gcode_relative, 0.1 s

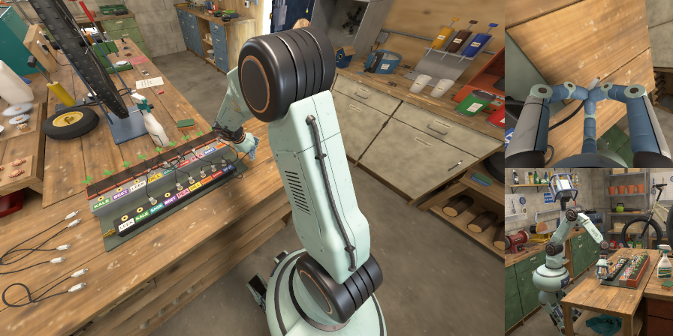R 472 -162 949, 6 -48 -87, -82 -52 23, 2, tips 0 -10 131, 7 4 128, -7 6 131. Base. Camera 34 165 1510, 50 -37 -78, -60 -80 0

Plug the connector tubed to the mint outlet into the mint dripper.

G91 G1 X0.0 Y0.0 Z0.0 A0.0 B0.0 C0.0 S0.0
M100 (thumb) 0.0 1.2 -0.8
M100 (index) -1.9 -0.9 -0.7
M100 (middle) 2.0 -1.9 -0.9
